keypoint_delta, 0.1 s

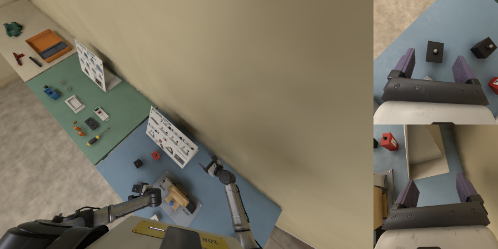R 125 843 87, -57 58 59, 72 0 69, 80. L -310 909 -97, -77 63 12, 15 0 99, 80. Base. Head 10 68. Camera 1803, 0 93 37, 100 0 0

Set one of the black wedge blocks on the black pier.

R500500500 L497507501500500500500499500
